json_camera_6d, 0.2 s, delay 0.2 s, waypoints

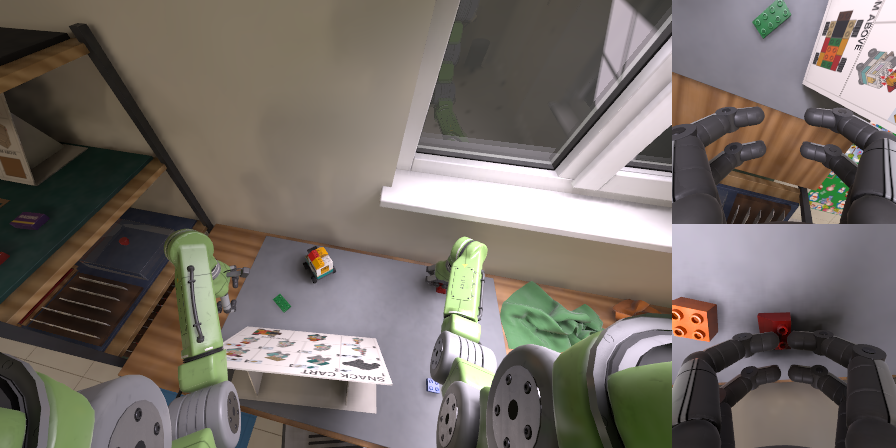R 374 208 913, 4 50 86, -97 -20 16, 7, tips 18 -12 130, 18 11 131, -18 11 131, -18 -11 131. L -306 207 726, 0 61 79, 14 78 -61, 34, tips 19 25 130, 18 -25 131, -18 -25 130, -18 24 130. Base. Camera 880, 0 -61 -79
{"right": {"position": [0.374, 0.208, 0.913], "rotation": [-0.254, 0.840, -0.479, -0.966, -0.201, 0.160], "gripper": 0.007, "thumb": [0.018, -0.012, 0.130], "index": [0.018, 0.011, 0.131], "middle": [-0.018, 0.011, 0.131], "ring": [-0.018, -0.011, 0.131]}, "left": {"position": [-0.306, 0.207, 0.726], "rotation": [0.990, -0.109, 0.087, 0.139, 0.782, -0.608], "gripper": 0.034, "thumb": [0.019, 0.025, 0.130], "index": [0.018, -0.025, 0.131], "middle": [-0.018, -0.025, 0.130], "ring": [-0.018, 0.024, 0.130]}, "base": [0.000, 0.000, 0.000]}

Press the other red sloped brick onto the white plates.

{"right": {"position": [0.374, 0.208, 0.914], "rotation": [-0.263, 0.839, -0.477, -0.964, -0.208, 0.165], "gripper": 0.000, "thumb": [0.018, -0.009, 0.130], "index": [0.018, 0.008, 0.130], "middle": [-0.018, 0.007, 0.130], "ring": [-0.018, -0.007, 0.130]}, "left": {"position": [-0.306, 0.206, 0.726], "rotation": [0.990, -0.110, 0.092, 0.143, 0.779, -0.611], "gripper": 0.034, "thumb": [0.019, 0.025, 0.131], "index": [0.018, -0.026, 0.130], "middle": [-0.018, -0.025, 0.130], "ring": [-0.018, 0.023, 0.130]}, "base": [0.000, 0.000, 0.000]}
